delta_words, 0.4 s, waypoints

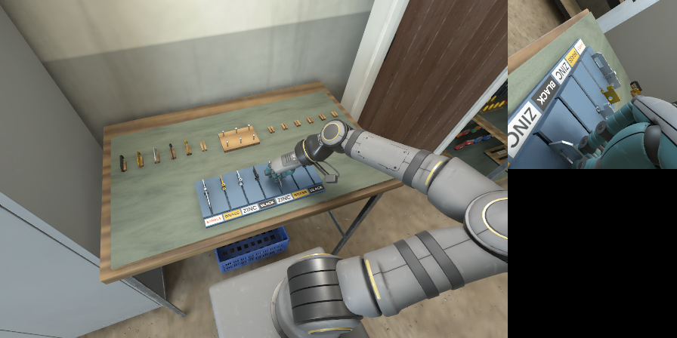R 64 573 415, -12 97 23, -99 -9 -15, 1, tips 12 30 105, 20 41 105, 5 45 105. Base. Camera 623, 0 79 61, 100 0 0

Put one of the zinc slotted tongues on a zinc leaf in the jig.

R left 19 up 27 away 31 tipnear 3 cw 3 open 22t501491499i500518501m500513500 B500500500
